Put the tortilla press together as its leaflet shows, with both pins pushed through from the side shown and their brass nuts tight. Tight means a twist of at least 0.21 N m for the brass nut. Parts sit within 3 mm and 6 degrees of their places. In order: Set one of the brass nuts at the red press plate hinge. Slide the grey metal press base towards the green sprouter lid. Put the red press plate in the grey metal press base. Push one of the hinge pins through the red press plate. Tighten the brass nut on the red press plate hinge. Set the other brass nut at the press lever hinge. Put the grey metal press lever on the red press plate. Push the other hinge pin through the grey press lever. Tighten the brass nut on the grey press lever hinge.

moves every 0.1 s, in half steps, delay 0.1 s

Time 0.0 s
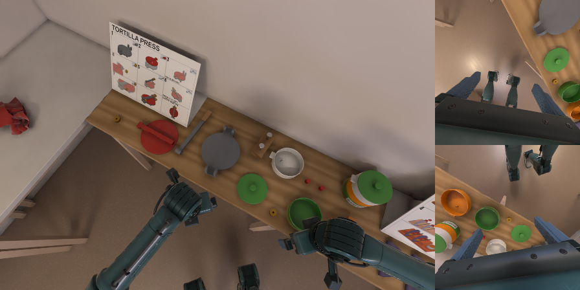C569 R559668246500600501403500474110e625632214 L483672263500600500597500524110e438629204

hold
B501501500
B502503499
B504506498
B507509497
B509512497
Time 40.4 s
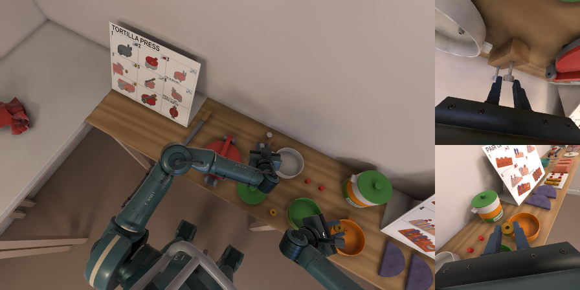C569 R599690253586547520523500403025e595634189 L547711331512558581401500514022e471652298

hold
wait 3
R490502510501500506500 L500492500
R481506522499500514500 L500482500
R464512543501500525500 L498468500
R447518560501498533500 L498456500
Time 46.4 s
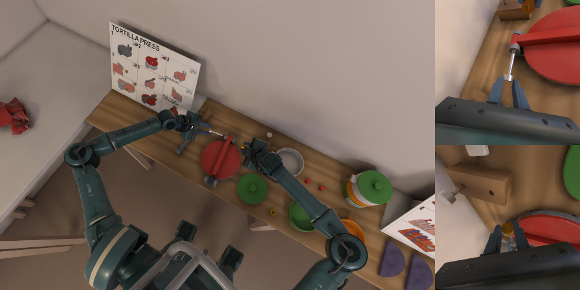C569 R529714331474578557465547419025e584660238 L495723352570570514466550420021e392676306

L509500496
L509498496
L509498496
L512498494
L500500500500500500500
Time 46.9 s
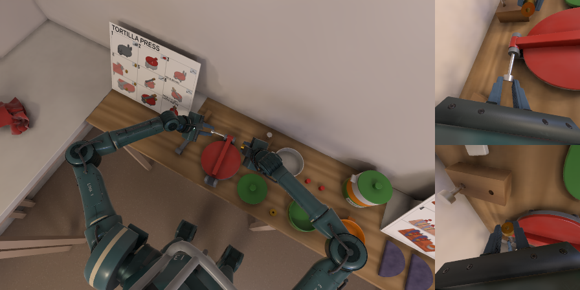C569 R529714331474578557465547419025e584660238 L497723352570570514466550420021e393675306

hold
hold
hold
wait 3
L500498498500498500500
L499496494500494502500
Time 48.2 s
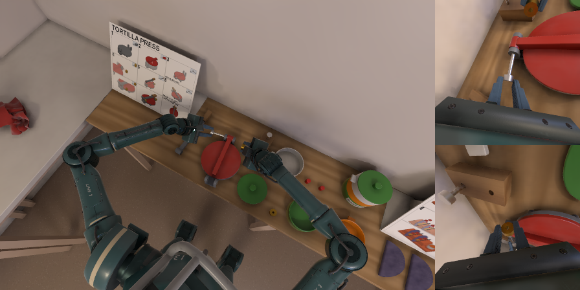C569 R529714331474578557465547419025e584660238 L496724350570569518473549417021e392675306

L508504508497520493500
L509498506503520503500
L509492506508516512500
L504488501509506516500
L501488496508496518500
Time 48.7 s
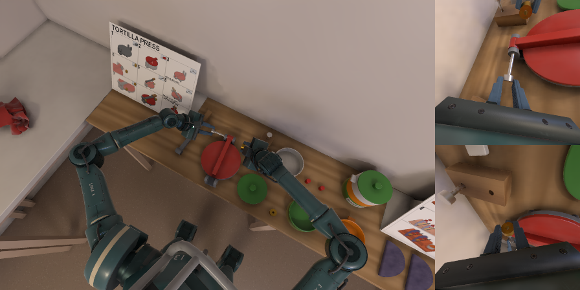C569 R529714331474578557465547419025e584660238 L497724353573568507462550422021e395678307

L497492493508488512500
L496496491503482505500
L497502493497488495500
L498506500494500488500
L502508502494506488500
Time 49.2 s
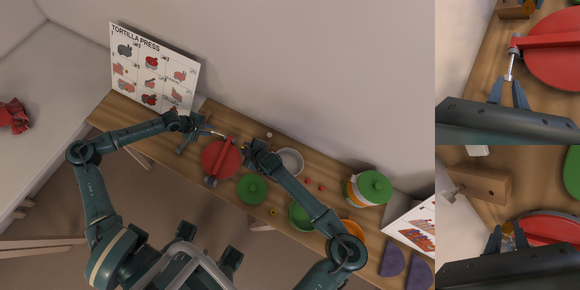C569 R529714331474578557465547419025e584660238 L497722351567573517466550420021e394674307

hold
L500500500
L500500500500500500500
hold
hold
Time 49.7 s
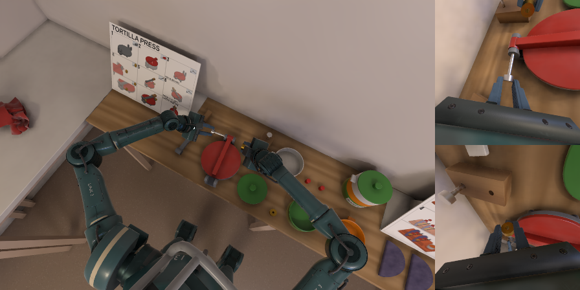C569 R529714331474578557465547419025e584660238 L497723352571570513466550420021e393676306

hold
L502500498
L507500497
L509498496
L512498494500498500500
L514498493
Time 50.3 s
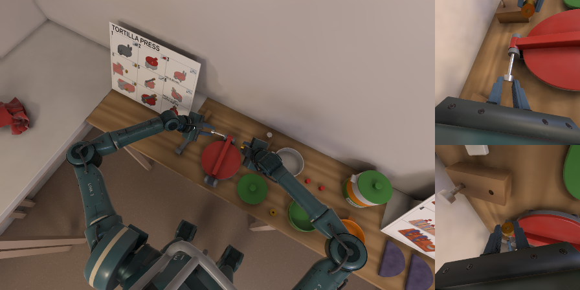C569 R529714331474578557465547419025e584660238 L497723351570570513466549420021e393676307

L500498500
hold
hold
hold
hold
hold
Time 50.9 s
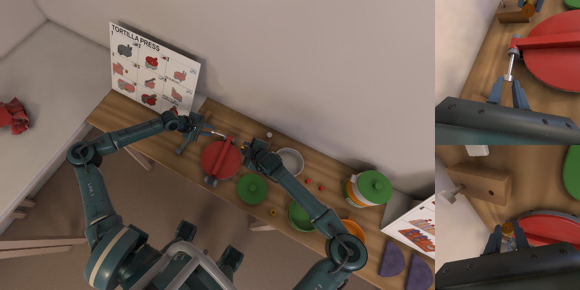C569 R529714331474578557465547419025e584660238 L497723351570570514467549420021e393676307

L500500498
L501498496502494502500
L499498494501490504500
L499500494500488500500
L497504495497490493500
L500506500495500487500
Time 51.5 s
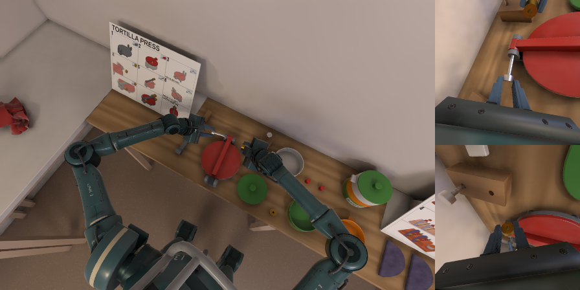C569 R529714331474578557465547419025e584660238 L497723350569570519472550418021e393675306

L505508505495510485500
L506504508498518491500
L508500508500520500500
L509494506504516509500
L507492504507510514500
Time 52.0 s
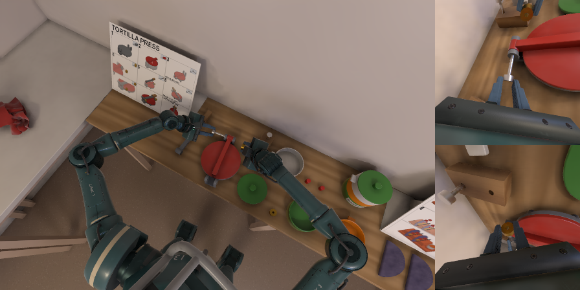C569 R529714331474578557465547419025e584660238 L498724352575566508465549420021e393679306

L502490498511500517500
L499490496509490516500
L495494493504482509500
L495500493500484500500
L498504498496494491500
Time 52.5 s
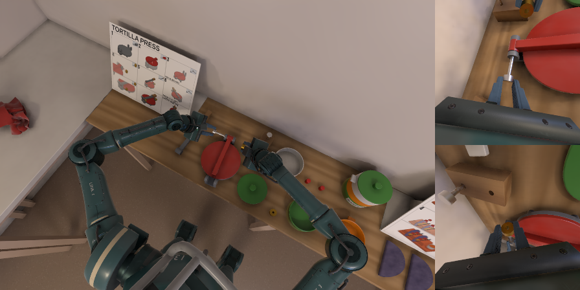C569 R529714331474578557465547419025e584660238 L498722351566574516464550421021e396675308

L502506500495504487500
hold
L500502502
hold
hold
L502500500
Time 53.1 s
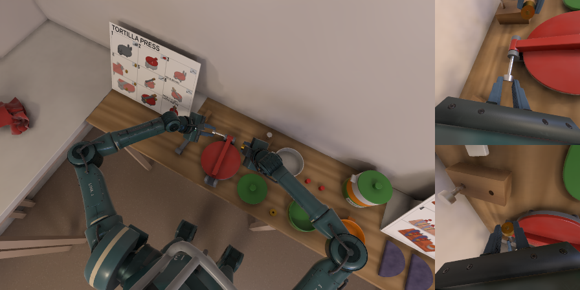C569 R529714331474578557465547419025e584660238 L498723351570570514467550420021e394677307

L504500499
L505500497
L507500497
L507500497
L509498498
L509498496
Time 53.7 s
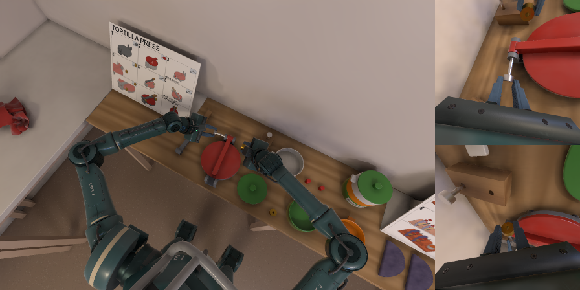C569 R529714331474578557465547419025e584660238 L500723350570570514467550420021e395677307

L509500496
L509500496
L509500496
L511500496
L511500496498500500500
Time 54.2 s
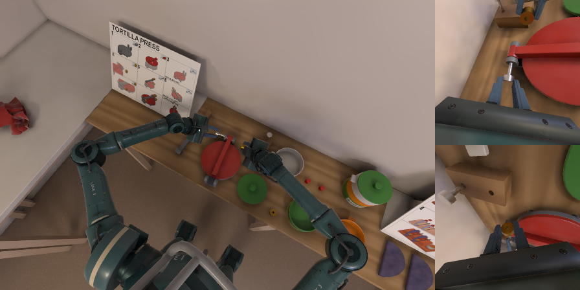C569 R529714331474578557465547419025e584660238 L502723349570570514467550420021e396677308

L509498496
L509498496
L511498496
L511500496
L509500496
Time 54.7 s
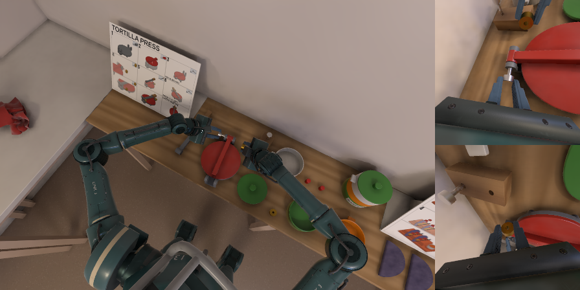C569 R529714331474578557465547419025e584660238 L505723348570570513467549420021e398677309

L509500496
L511498496
L512498494
L500500500
hold
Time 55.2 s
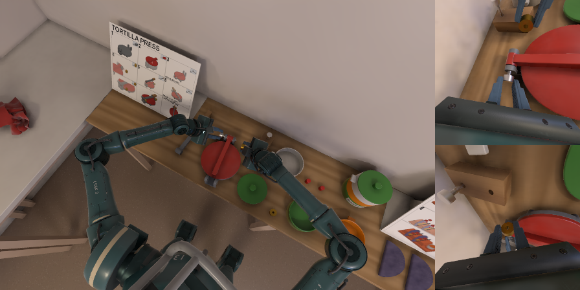C569 R528714331474578557465547419025e584660238 L506723347570570514467549419021e399676309

hold
hold
hold
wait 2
L502498500502504498500
L504498501502508498500
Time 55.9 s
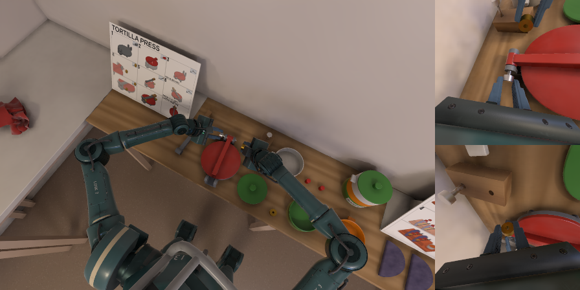C569 R529714331474578557465547419025e584660238 L506723348570570513467549420021e399677309

L504498501500510500500
L502498500500508500500
L502500500500502500500
L502500500500496500500
L500500498502488500500
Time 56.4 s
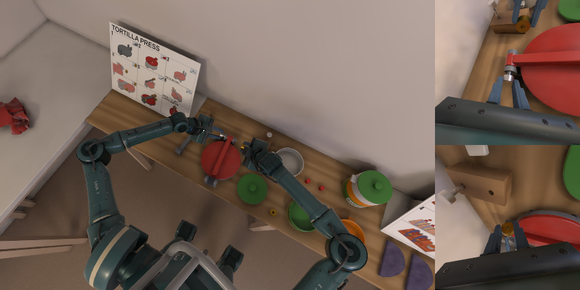C569 R529714331474578557465547419025e584660238 L507723348571570510463550422021e400678309

L498500498502484500500
L498500498500484500500
L498498500498486500500
L500498500498496498500
L502498500500504498500
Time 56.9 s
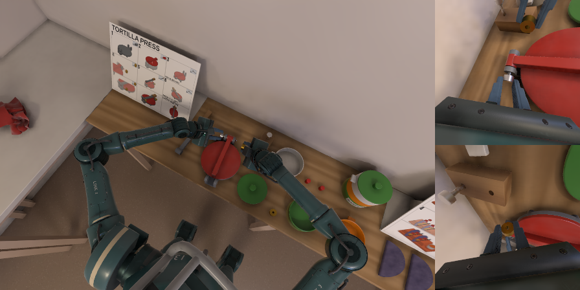C569 R529714331474578557465547419025e584660238 L506723347569570518471550418021e399676309

L504498501500508500500
L506500501500508500500
L504500501500506500500
L500500500
hold
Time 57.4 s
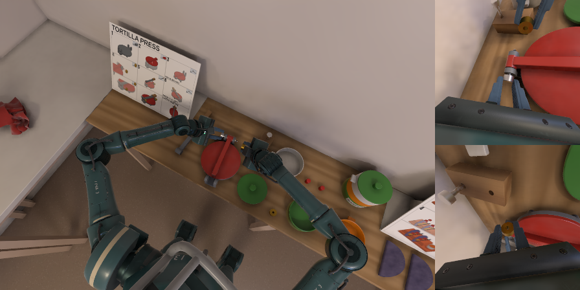C569 R529714331474578557465547419025e584660238 L507723347570570514467550420021e400677309

hold
L500500500
L502500498
L505500497
L507500497500502500500
L507500497
L507500497
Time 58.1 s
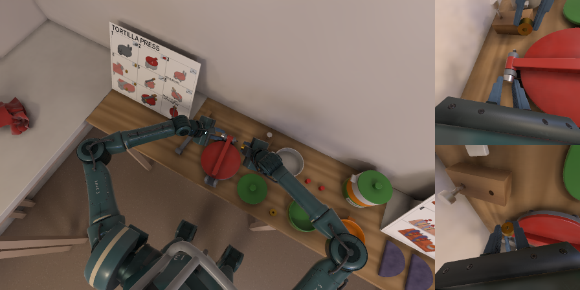C569 R529714331474578557465547419025e584660238 L508723347570570514466550420021e400677310

L507500497
hold
hold
R501504504
R500508508
R499514512
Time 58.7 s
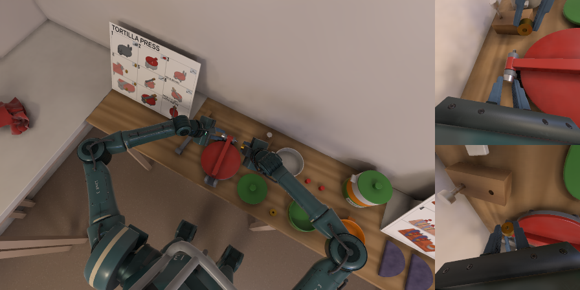C569 R529715332474578557465547419025e584660238 L508723347570570514466550420021e401677310

R500518518
R501520521
R499520520502498498500
R498518518502498498500
R496514516
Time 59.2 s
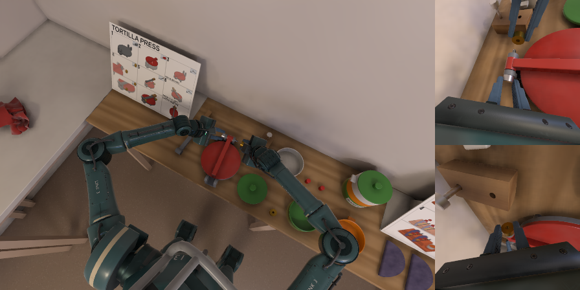C569 R528719336473578557465548419025e581664241 L508723347570570514466550420021e401677310

R493508511
R492502506
hold
hold
hold
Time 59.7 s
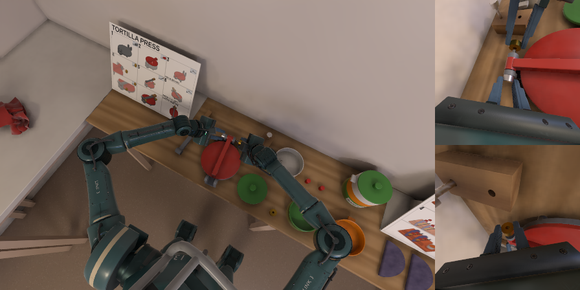C569 R527721339474577557466548419025e579666243 L508723347570570514466550420021e401677310

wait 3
R502500502
hold
R500500500
hold
hold
R500500500
R498500500
R494500501
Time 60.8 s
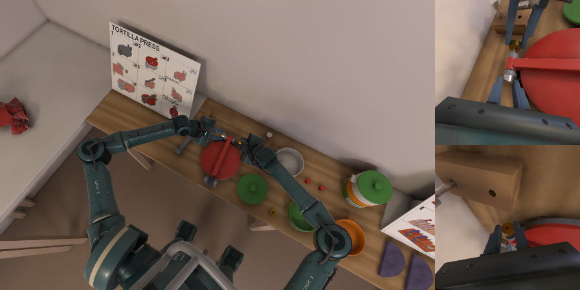C569 R527721339474577557465548419025e579666243 L508723347570570514466550420021e401677310

R493500503
R493500503
R493500503
R491500504
R491500504
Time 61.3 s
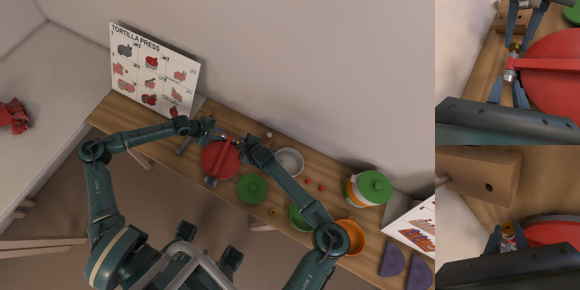C569 R525721339474577557466548419025e578666244 L508723347570570514466550420021e401677310

R493500503
R493500503
R491500502
R500500500 L500500500500500500500
hold
hold
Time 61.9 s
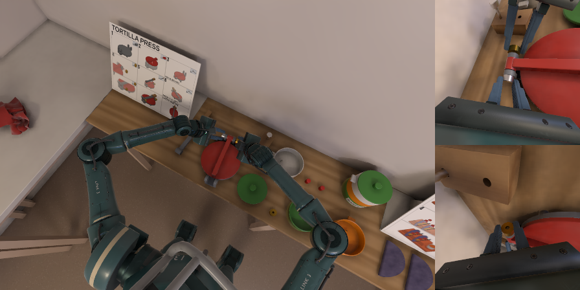C569 R524721340474577558465548419025e576666245 L508723347570570514466550420021e401677310

hold
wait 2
R500500500496500501500
R498502500491500504500
R498502500477500509500
R498502500466500513500
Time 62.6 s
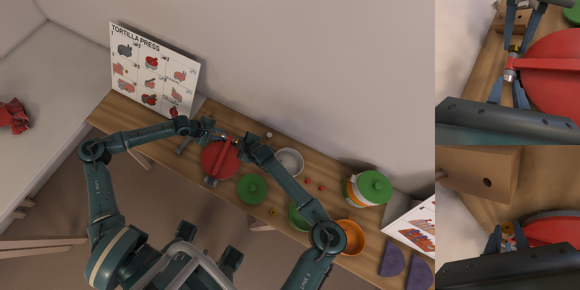C569 R524721340472580554464543417025e576666246 L508723347570570514466550420021e401677310

R498502500459500517500
R498502498459500517500
R498502498466500515500
R497502497475500511510
R498502498487500505507
